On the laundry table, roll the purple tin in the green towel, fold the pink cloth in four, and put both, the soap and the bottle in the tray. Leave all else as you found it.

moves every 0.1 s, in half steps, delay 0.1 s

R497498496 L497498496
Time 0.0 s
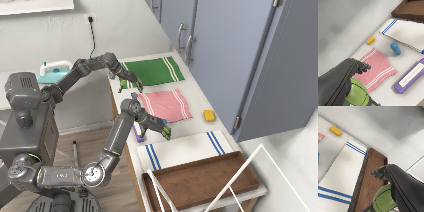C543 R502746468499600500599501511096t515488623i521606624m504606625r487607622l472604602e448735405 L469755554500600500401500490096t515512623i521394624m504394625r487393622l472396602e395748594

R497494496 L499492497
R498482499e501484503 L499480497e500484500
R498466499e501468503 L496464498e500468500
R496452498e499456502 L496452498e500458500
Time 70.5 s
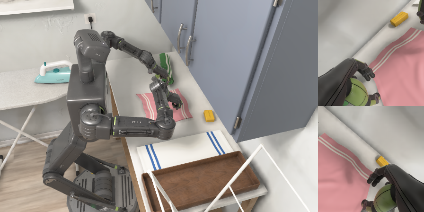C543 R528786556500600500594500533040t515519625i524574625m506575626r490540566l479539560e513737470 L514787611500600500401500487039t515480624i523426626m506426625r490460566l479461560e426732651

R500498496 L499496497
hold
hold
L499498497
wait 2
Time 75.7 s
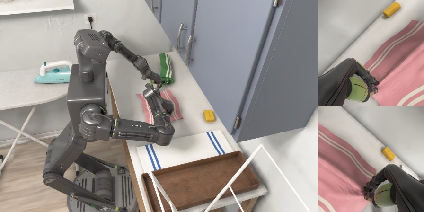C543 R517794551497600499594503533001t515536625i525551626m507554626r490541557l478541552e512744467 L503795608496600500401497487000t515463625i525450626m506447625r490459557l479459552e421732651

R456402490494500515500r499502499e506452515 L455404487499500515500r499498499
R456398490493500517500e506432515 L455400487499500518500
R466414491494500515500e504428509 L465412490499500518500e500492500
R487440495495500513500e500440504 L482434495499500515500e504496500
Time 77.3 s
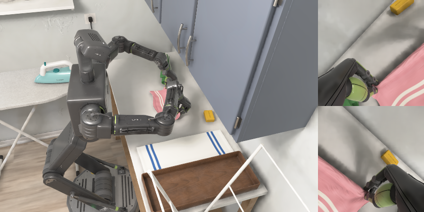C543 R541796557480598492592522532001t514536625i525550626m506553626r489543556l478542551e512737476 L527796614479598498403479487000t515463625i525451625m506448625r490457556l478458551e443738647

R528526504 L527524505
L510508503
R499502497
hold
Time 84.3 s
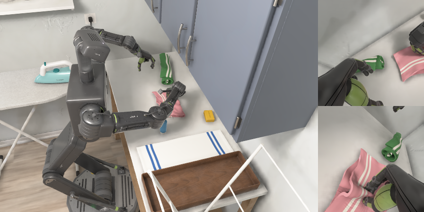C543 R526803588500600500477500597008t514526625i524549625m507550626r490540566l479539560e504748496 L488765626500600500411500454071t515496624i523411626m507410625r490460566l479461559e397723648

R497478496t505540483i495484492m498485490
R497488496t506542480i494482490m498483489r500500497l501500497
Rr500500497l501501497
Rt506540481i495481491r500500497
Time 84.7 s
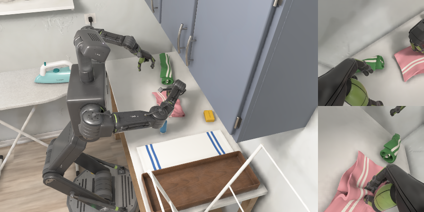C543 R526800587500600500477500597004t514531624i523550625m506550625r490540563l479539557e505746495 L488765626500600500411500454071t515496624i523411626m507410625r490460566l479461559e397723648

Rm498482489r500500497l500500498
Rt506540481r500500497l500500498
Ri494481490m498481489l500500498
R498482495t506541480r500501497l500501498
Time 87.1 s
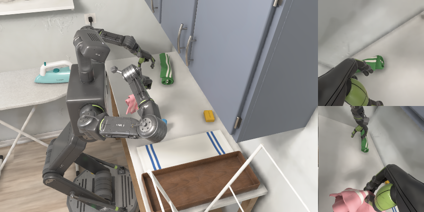C543 R483731523500600501546499589003t511531624i523548625m506550626r490543556l478542551e499696430 L488765626500600500411500454071t515496624i523411626m507410625r490460566l479461559e397723648

R486464383497528501500i494482491e424504400
R490474379499526502500
R499484376499526502500t509541481
R506494376496526503500t510542481m497480488
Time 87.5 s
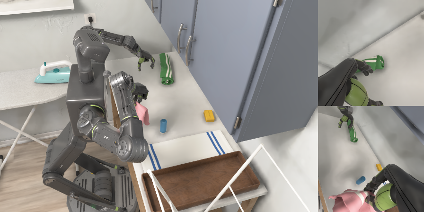C543 R480725497501600502564498577002t510531624i523547624m506550626r490543556l478542551e483698408 L488765625500600500411500454071t515496624i523411626m507410625r490460566l479461559e397723648

R510504376496524503500i494483491
R514512378499522502500t510542480
R519520381499522502500t510542480m497479487
R522528384497522501500t510543480
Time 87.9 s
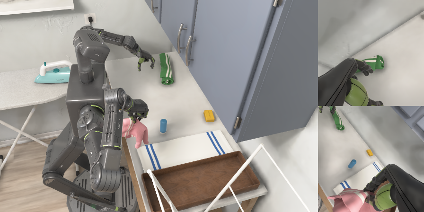C543 R483727471500600502577499564002t510532625i523546624m507551626r490543556l478542551e461714389 L488765625500600500411500454071t515496624i523411626m507410625r490460566l479461559e397723648

R527538387497524501500
R533546393497524501500m497478487e390560493
R538554400497524501500e404552501
R543560407498524499500e418540508
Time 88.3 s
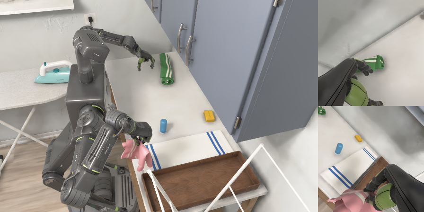C543 R489736447500600501587500549002t509532625i523546624m507551627r490543556l478542551e434730384 L488765625500600501411500454071t515496624i523411626m507410625r490460566l479461559e397723648

R549566417500524500500e433526510
R548566433498522499500e454512509
R537552452498516499500e474508506
R527534471498510499500e489502503
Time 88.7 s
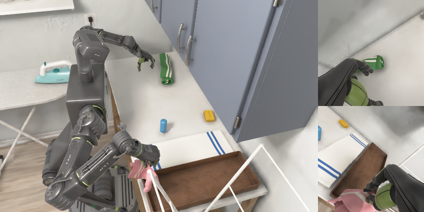C543 R498750430500600501594500533002t508532625i523546624m507552627r490543556l478542551e419736385 L488765625500600501411500454071t515496624i523411626m507410625r490460566l479461559e397723648

R515516490e497498501
hold
R502498501
hold
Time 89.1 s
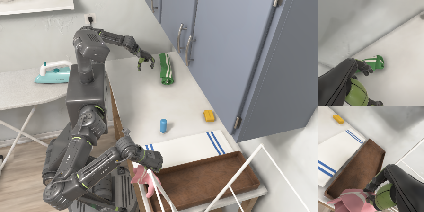C543 R501754427500600500595500531001t508532625i523546624m507552627r490543556l478542551e418737386 L488765625500600501411500454071t515496624i523411626m507410625r490460566l479461559e397723648

hold
hold
R504498502
R505498503
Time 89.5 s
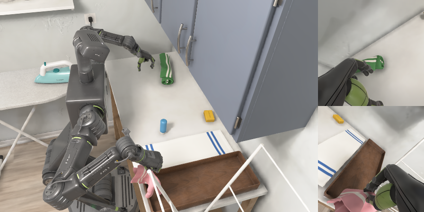C543 R501753427500600500595500531001t508532625i523546624m507552627r490543556l478542551e418737386 L488765625500600501411500454071t515496624i523411626m507410625r490460566l479461559e397723648

hold
hold
hold
hold
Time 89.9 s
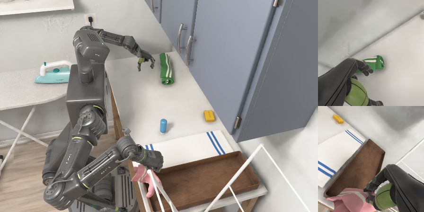C543 R501753428500600500595500531001t508532625i523546624m507552627r490543556l478542551e418736386 L488765625500600501411500454071t515496624i523411626m507410625r490460566l479461559e397723648

hold
hold
hold
hold
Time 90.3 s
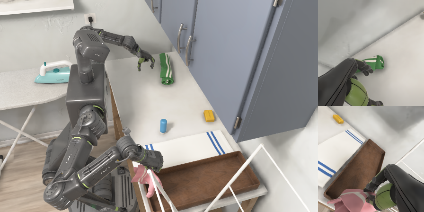C543 R501753428500600500595500531001t508532625i523546624m507552627r490543556l478542551e418736386 L488765625500600501411500454071t515496624i523411626m507410625r490460566l479461559e397723648

hold
hold
hold
hold
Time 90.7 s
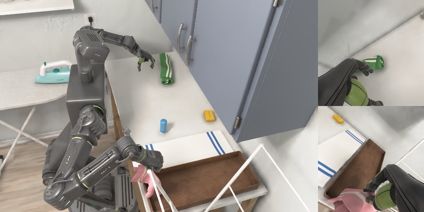C543 R501753428500600500595500531001t508532625i523546624m507552627r490543556l478542551e418736386 L488765625500600501411500454071t515496624i523411626m507410625r490460566l479461559e397723648

hold
hold
hold
hold
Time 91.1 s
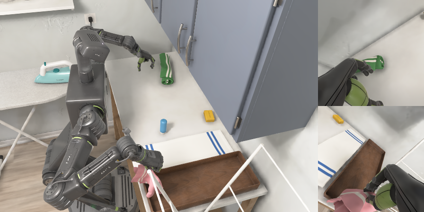C543 R501753428500600500595500531001t508532625i523546624m507552627r490543556l478542551e418736386 L488765625500600501411500454071t515496624i523411626m507410625r490460566l479461559e397723648

hold
hold
hold
hold
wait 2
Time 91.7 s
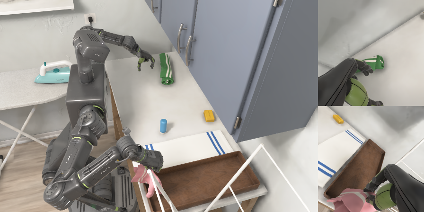C543 R501753428500600500595500531001t508532625i523546624m507552627r490543556l478542551e418736386 L488765625500600501411500454071t515496624i523411626m507410625r490460566l479461559e397723648

hold
hold
hold
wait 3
R506518501500512500500
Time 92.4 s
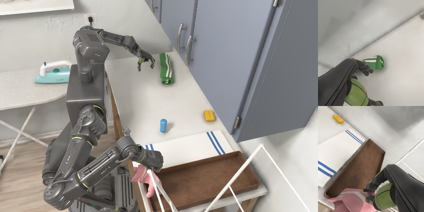C543 R501753428500600500595500531001t508532625i523546624m507552627r490543556l478542551e418736386 L488765625500600501411500454071t515496624i523411626m507410625r490460566l479461559e397723648

R512538499500522500500
R516552500500530500500
R522562501499532502500
R542562507499524506500
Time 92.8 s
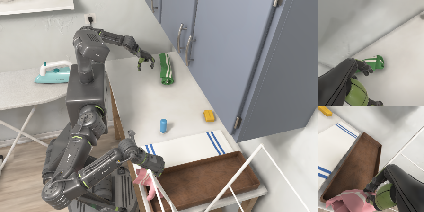C543 R504763428500600500599500513001t507532624i523545624m507552627r490543556l478542551e417735386 L488765625500600501411500454071t515496624i523411626m507410625r490460566l479461559e397723648

R559558513498514508500
R567556518499506511500
R569552519499500511500
R567550518499498511500
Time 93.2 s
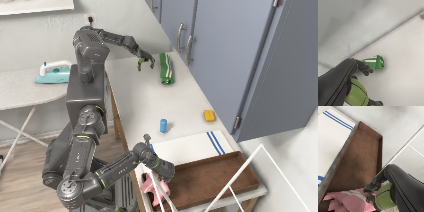C543 R516776431492600500600508504001t507532624i523545624m507552627r490543556l478542551e431730384 L488765625500600501411500454071t515496624i523411626m507410625r490460566l479461559e397723648

R563548518500498509500
R559548516501498507500
R558548515498498508500
R558548515498498508500
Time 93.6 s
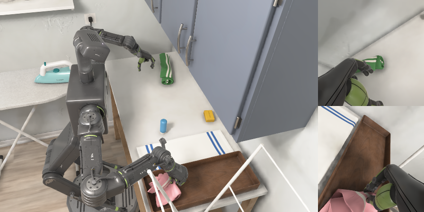C543 R530787434485599500599515506001t507532625i523545624m507552627r490543556l478542551e450728385 L488765625500600501411500454071t515496624i523411626m507410625r490460566l479461559e397723648

R556548514499498506500e570498522
R546540511499498506500e559498521
R535528510500498504500e545500518
R518514505e525500509
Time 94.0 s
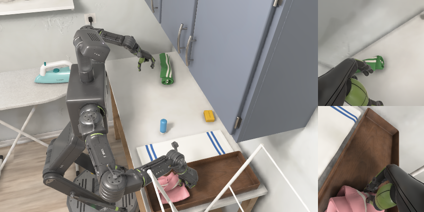C543 R541797438479598498598521508001t507532625i523545624m507551627r490543556l478542551e466728390 L488765625500600501411500454071t515496624i523411626m507410625r490460566l479461559e397722648

R504502500
hold
hold
hold
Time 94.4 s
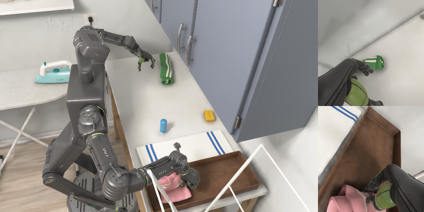C543 R542798438479598499598521508001t507532625i523545624m507551627r490543556l478542551e468728391 L488765625500600501411500454071t515496624i523411626m507410625r490460566l479461559e397723648

hold
R497498501
R496498500
hold
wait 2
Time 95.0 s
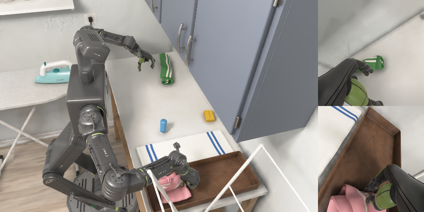C543 R542798438479598499598521508001t507532625i523545624m507551627r490543556l478542551e468728391 L488765625500600501411500454071t515496624i523411626m507410625r490460566l479461559e397723648

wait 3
R502498501t512542481i495486493m497479487
R504498500t510526490i499500499m499493494r500499502l500500501
R506498501t508496500i503525504m500520500r500499503l501498505
R505498503t508475500i502538502m499531500r500498506l500499505
R505498503t507468500i501540500m498533498l500499504
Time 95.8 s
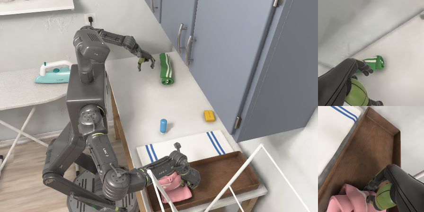C543 R543798438479598499598521508005t509534624i524551626m508557627r490542557l478541553e469728392 L488765625500600501411500454071t515496624i523411626m507410625r490460566l479461559e397723648

R508498502t502475500i498523498
R524490506t500491499m500508498r500500502l501500502
R535476510t499499500i499500499r500500502
R530442512t500501500
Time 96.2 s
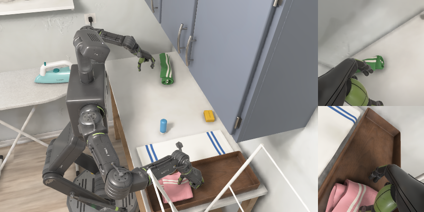C543 R546797439479598499597521508068t515505624i524588625m506589625r490541562l478540557e472728393 L488765625500600501411500454071t515496624i523411626m507410625r490460566l479461559e397723648

R512414511501502498500t500501500r500500502l500500501
R473406517510510490500r500500502
R434416526517520482500
R413434530520524479500r500499501l501499501
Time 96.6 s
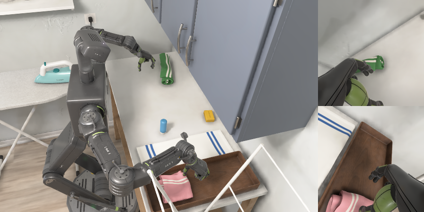C543 R548782442482598502598518505067t515506624i523587625m506588625r490541565l478540558e471725393 L489765625500600501411500454071t515496624i523411626m507410625r490460566l479461559e397723648

R413450535521524477500r500499501
R432468529518518483500
R456478519512512491500
R479490509506506497500
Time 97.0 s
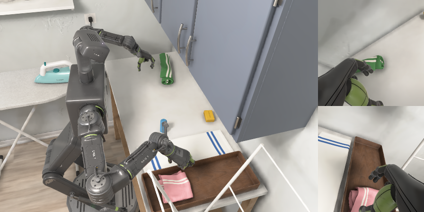C543 R531770449500598518599502490066t515506624i523587625m506588625r490540566l479539559e454726386 L488765625500600501411500454071t515496624i523411626m507410625r490460566l479461559e397723648

hold
hold
hold
hold
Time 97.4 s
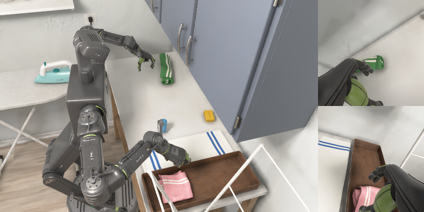C543 R529769451502598521599501487066t515506624i523587625m506588625r490540566l479539559e452727386 L488765625500600501411500454071t515496624i523411626m507410625r490460566l479461559e397723648

hold
R493500530
R485502565
R479504598e581480528
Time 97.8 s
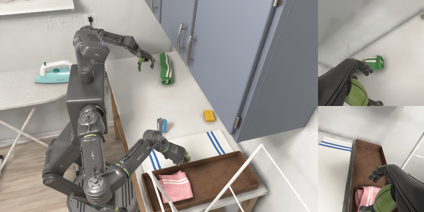C543 R527769455502598521599501488066t515506624i523587625m506588625r490540566l479539559e454726386 L488765625500600501411500454071t515496624i523411626m507410625r490460566l479461559e397723648

R475504618501502498500
R473504626
R470506627
R471504625504500500500e623478605
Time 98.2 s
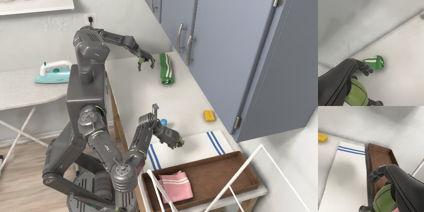C543 R522771481503598521599500487066t515506624i523587625m506588625r490540566l479539559e476722396 L488765625500600501411500454071t515496624i523411626m507410625r490460566l479461559e397723648

R471504625504502500500
R473504626503502499500
R473504626503500499500e587494647
R474502627505500498500e566496647
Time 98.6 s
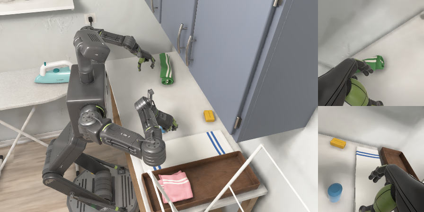C543 R516772509503597523599500486066t515506624i523587625m506588625r490540566l479539559e501719422 L488765626500600501411500454071t515496624i523411626m507410625r490460566l479461559e397723648

R479498614508502498500e544502628
R498490549517508498500e513508543
R518486483525510495500e488514455
R516500470523510494500
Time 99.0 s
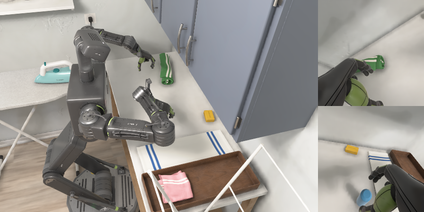C543 R514771527506595531598500482066t515506624i523587625m506588625r490540566l479539559e511719445 L488765626500600500411500454071t515496624i523411626m507410625r490460566l479461559e397723648

R503518490518506496500
R496516507510502499500
hold
R499498502
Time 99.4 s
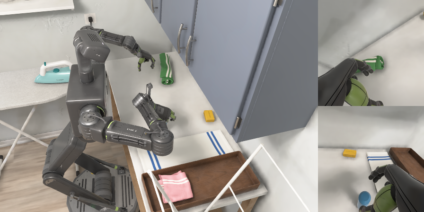C543 R515773525509591541598500478066t515506624i523587625m506588625r490540566l479539559e510724438 L488765625500600501411500454071t515496624i523411626m507410625r490460566l479461559e397723648

hold
hold
hold
R498498495
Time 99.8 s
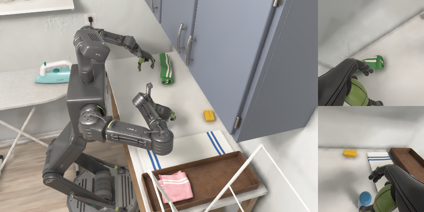C543 R516773525509591541598500478066t515506624i523587625m506588625r490540566l479539559e510724438 L488765626500600500411500454071t515496624i523411626m507410625r490460566l479461559e397723648

R498498495
hold
hold
R493522496t500505500i500494500m500495500
R487544495500502500500
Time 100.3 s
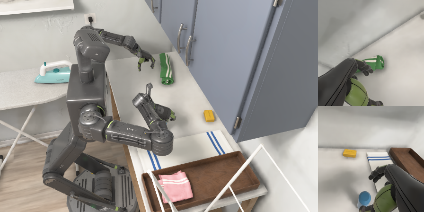C543 R516773525509591541598500478066t515506624i523587625m506588625r490540566l479539559e509724438 L488765626500600500411500454071t515496624i523411626m507410625r490460566l479461559e397723648

R490554497t500505500i500494500m500495500e503532511
R496552500t500504500i500495500m500495500e503526506
R496546498t500504500i500495500m500495500
R497534496t500504500i500495500m500496500
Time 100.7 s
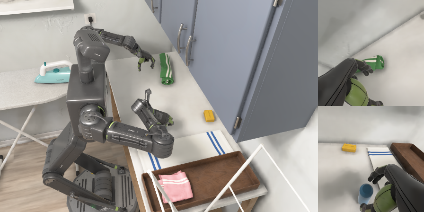C543 R514784525509591541597500477055t515512624i523580625m506582625r490540566l479539559e510730439 L488765626500600500411500454071t515496624i523411626m507410625r490460566l479461559e397723648

R499520497t500504500i500495500m500495500
Rt500504500i500496500m500496500
Rt500504500i500496500m500496500
Rt500504500i500496500m500496500
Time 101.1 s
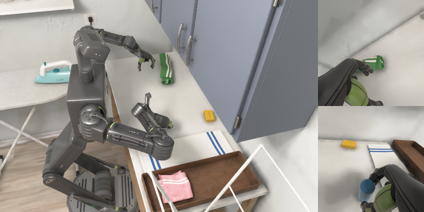C543 R514789525510591541597500477044t515516624i523574625m506576625r490540566l479539559e510734440 L488765626500600500411500454071t515496624i523411626m507410625r490460566l479461559e397723648

Rt500504500i500496500m500496500
Rt500504500i500496500m500496500
Rt500504500i500496500m500496500
Rt499500500i500501500m500496500
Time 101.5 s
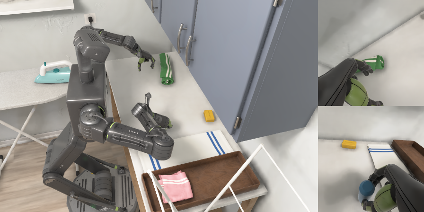C543 R514789525510591541597500477035t515520624i524570625m506571625r490540566l479539559e510734440 L488765626500600500411500454071t515496624i523411626m507410625r490460566l479461559e397723648

Rt500499500m500496500
Rm500496501
Rm500496500
Rm500495500
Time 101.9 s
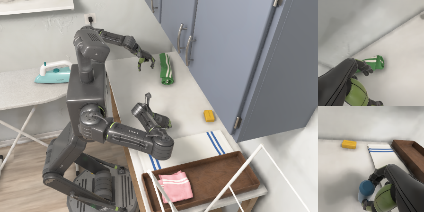C543 R514789525510591541597500477034t515520625i524571625m506566625r490540566l479539559e510734440 L488765626500600500411500454071t515496624i523411626m507410625r490460566l479461559e397723648

R498498499m500494500
R497498501t500502500m500499500
Rt500508499i500498500m500499499r500500499
Rt500510498i500497499m500499498r500500497l500500497
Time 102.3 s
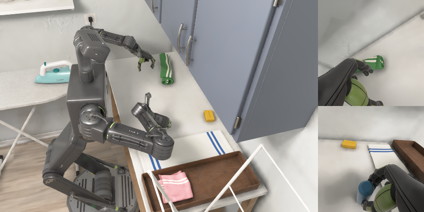C543 R514789525510591541597500477033t515519625i524571625m506562626r490540566l479539559e510734440 L488765626500600500411500454071t515496624i523411626m507410625r490460566l479461559e397723648

Rt500508499
Rt500507499i500496499m500495498r500500497l501500497
R503482495t501508499i499495500m500493498r500500497l501501498
R509456491t501509499l501501498
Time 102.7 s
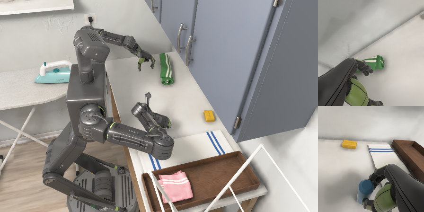C543 R514789525509591541597500477029t515523624i524570625m506564625r490540563l479539557e510734440 L488765626500600500411500454071t515496624i523411626m507410625r490460566l479461559e397723648

R535446478t501510498i499494499r500500497l500501498
R571460457t500508498i500495499m500497499r500501497l500500498e474462431
R596476440t500508498i500495499m500496499l500500498e464470419
R583484447t499499502i501499501m500499502r500500506l500499506
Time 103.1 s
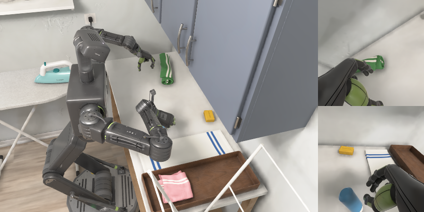C543 R523781520510591541597500477012t516533623i523564624m506557623r490540560l479540554e507727431 L488765626500600500411500454071t515496624i523411626m507410625r490460566l479461559e397723648

R542492473i501499501m500500502
Rt499498502i501499501m500499502r500500506
Rt500503501i500496501m500496501
Rt500505500i500496500m500496500
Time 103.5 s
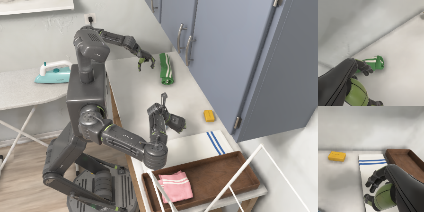C543 R534779514509591541597500477011t515533624i524562625m506555625r490540565l478539559e503725423 L488765625500600501411500454071t515496624i523411626m507410625r490460566l479461559e397723648

Rt500505500i500495500m500496500
Rt500506500i500494500
R497498501497500501500t500492500i500506500m500513500
R493500512489500503500t500479500i500520500m500521500
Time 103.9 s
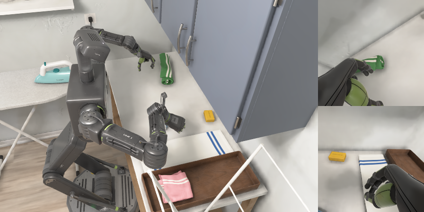C543 R534779514510591541597500477000t515539625i524556626m506551625r490540566l478539560e503725423 L488765626500600500411500454071t515496624i523411626m507410625r490460566l479461559e397723648

R490502527479500505500t500469500i501528500m500533500
R486504538471500507500i500523500m500524500
R483506543467500507500m500515499
R481506544467500507500
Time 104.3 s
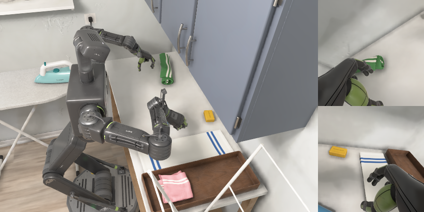C543 R532780519506596528597500477054t515512625i525581626m506581626r490540566l478539560e508723435 L488765626500600501411500454071t515496624i523411626m507410625r490460566l479461559e397723648

R481508544466500509500m500502500e520480606
R482508542466502509500e513484607
R482506542464500508500e505488609
R481506544466500509500
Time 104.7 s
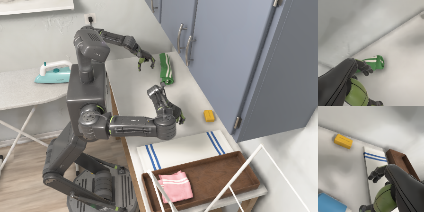C543 R528782528500600502597500476064t515507625i524586626m506587625r490540566l478539560e513719458 L488765626500600501411500454071t515496624i523411626m507410625r490460566l479461559e397723648

R482508545467500507500
R483510543467500507500e486520602
R482510542467500507500e482534592
R482508542467500507500e475538593
